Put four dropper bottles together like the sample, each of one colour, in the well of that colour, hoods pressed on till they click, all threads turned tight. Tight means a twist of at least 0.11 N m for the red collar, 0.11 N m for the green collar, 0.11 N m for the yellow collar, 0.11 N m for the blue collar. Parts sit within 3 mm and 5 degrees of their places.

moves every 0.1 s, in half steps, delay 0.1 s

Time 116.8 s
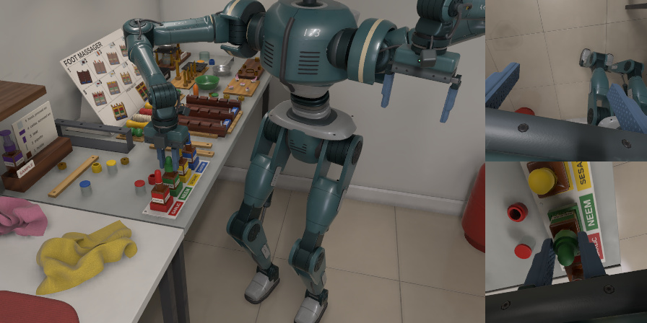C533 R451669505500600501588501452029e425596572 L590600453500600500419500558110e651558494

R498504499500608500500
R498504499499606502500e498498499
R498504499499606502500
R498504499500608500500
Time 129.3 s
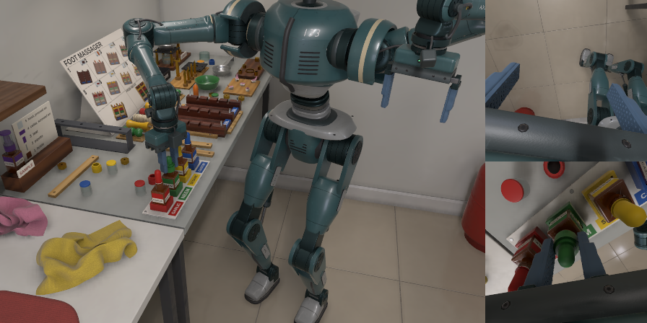C533 R451670505500600501577499563029e425596572 L590600453500600500419500558110e651558494

R498500499499612502500
R498500499499612502500
R498500499499612502500
R498500499499612502500e500498497
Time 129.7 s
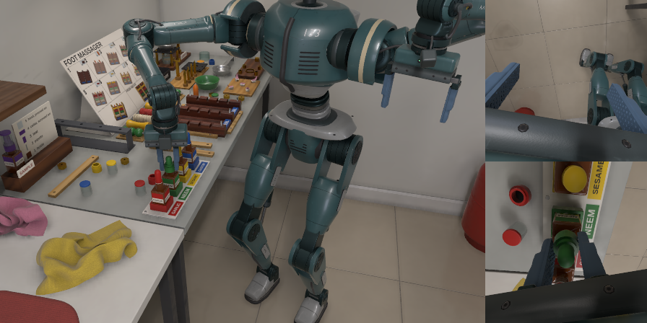C533 R451670505500600501599500486029e425596572 L590600453500600500419500558110e651558494

R498500499499612502500
R500500500500612500500
R500500500500612500500
R500500500502614501500e501498496
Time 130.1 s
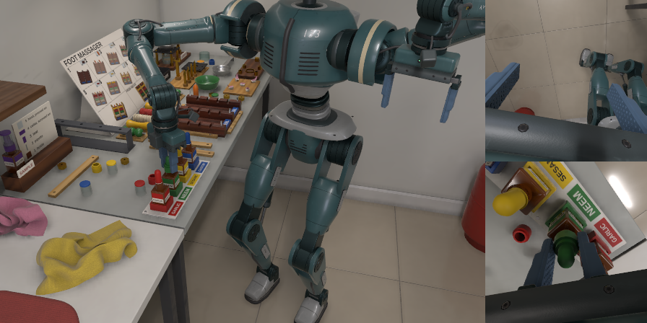C533 R451670505500600501556501417029e425597573 L590600453500600500419500558110e651558494

R500500500502614501500
R500500500499612502500
R499500502499612502500
R500500500500612500500e499496502
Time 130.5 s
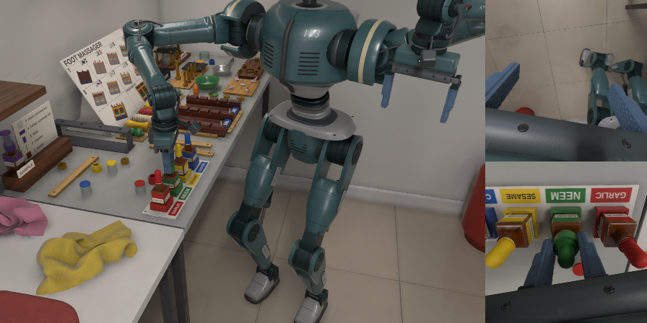C533 R451670505500600501476501403029e425597573 L590600453500600500419500558110e651558494

R498500499500610500500
R500500500502574501500
R500500500500530500500
R500500500500506500500
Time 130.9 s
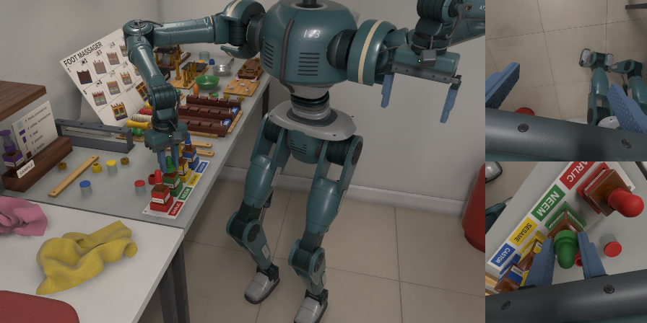C533 R451670505500600501423501437029e425597572 L590600453500600500419500558110e651558494

hold
R500500500500500500510
R500500500500500500508
hold
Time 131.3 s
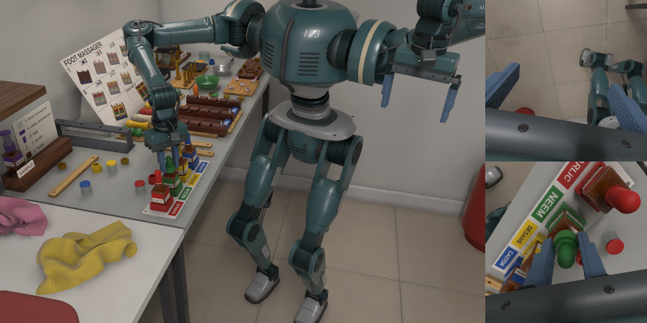C533 R451670505500600501422501437038e425597572 L590600453500600500419500558110e651558494

R500500500
R500500500500496500500
R500500500500466500500
R500500500500426500500
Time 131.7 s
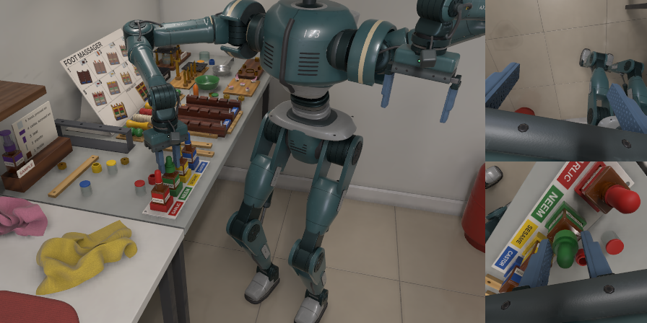C533 R451670505500600501425501434037e425597572 L590600453500600500419500558110e651558494

R500500500500402500500
R500500500500398500500
R500500500500396500500e499492502
R500500500500396500500
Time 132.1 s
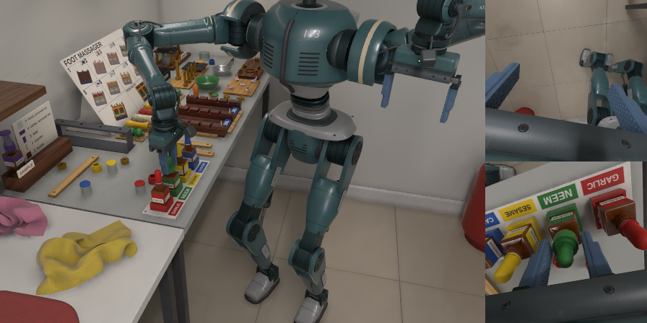C533 R451670505500600501485501401037e425597572 L590600453500600500419500558110e651558494

R500500500500396500500
R500500500500398500500
R500500500500398500500
R500500500500396500500
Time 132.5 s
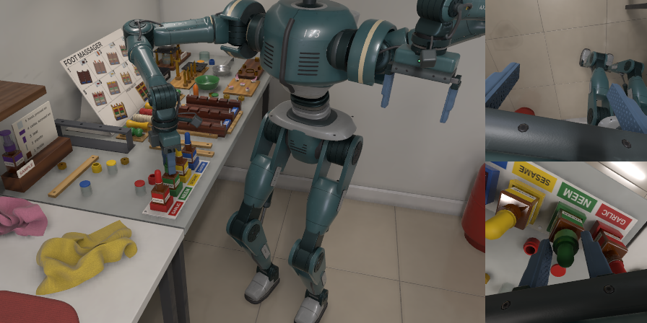C533 R451670505500600501558501419037e425597572 L590600453500600500419500558110e651558494

R500500500500396500500e499494502
R500500500500398500500
R500500500500398500500
R500500500501396498500
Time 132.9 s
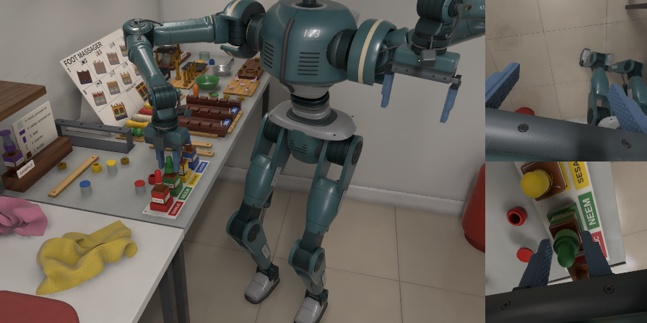C533 R451670505499600501598501482037e425596572 L590600453500600500419500558110e651558494

R500500500501396498500
R500500500500396500500e498496499
R500500500500398500500
R500500500500398500500
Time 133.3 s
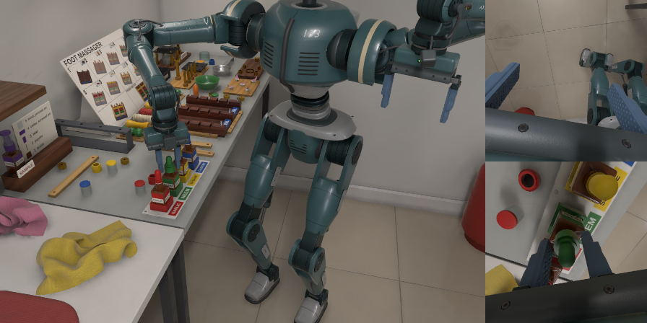C533 R451670505500600501583500556037e425596572 L590600453500600500419500558110e651558494

R500500500500396500500
R500500500500396500500e499496502
R500500500501398498500
R500498500501398498500
